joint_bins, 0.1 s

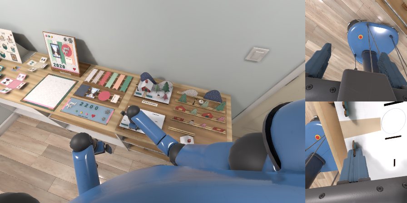R joints -32 12 80 1 -92 152, 443 20 57, 0 2 -100, 87 -50 -1, 2. L joints 5 -20 132 0 -112 -4, 298 232 156, 0 -1 -100, 0 -100 1, 94. Torso joints 786. Base. Camera 97 -15 899, 53 -12 -84, -22 -98 0

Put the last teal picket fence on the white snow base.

127 129 126 127 129 128 1 128 128 128 128 128 128 255 128 128 128 128
